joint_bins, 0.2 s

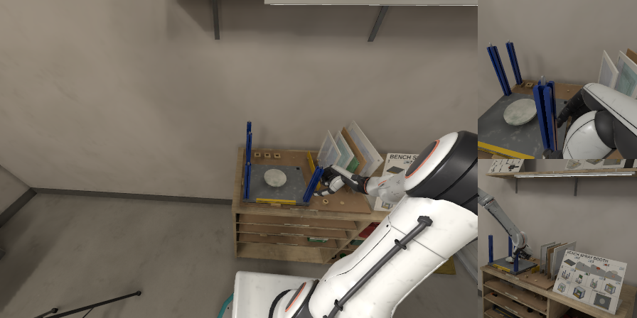R joints 42 23 118 53 62 -96, 547 -148 162, 3 59 -81, 100 -4 1, 27, tips 21 33 176, 22 100 178, 9 62 105, -14 57 93, -30 56 85. Torso joints 551. Base. Camera 23 162 821, 72 6 -70, 8 -100 0

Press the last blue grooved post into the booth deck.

132 125 121 117 135 136 50 128 128 128 128 128 128 128 128 128 128 128 128 128 128 128 128 128 128 128
